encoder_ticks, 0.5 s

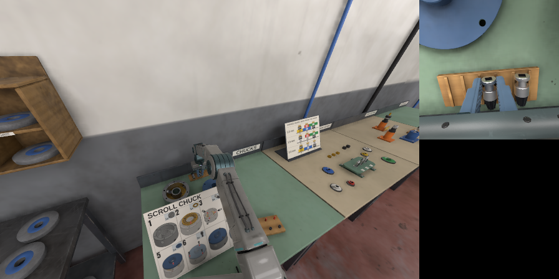R joints -10 69 7 50 -8 61 -3, 733 159 29, 0 0 -100, -34 94 0, 21. Torso joints 600. Base. Camera 13 144 773, 84 -6 -53, -7 -100 0
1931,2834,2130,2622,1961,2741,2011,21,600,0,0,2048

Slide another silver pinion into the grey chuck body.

1952,2729,2176,2727,1923,2747,1824,0,600,0,0,2048
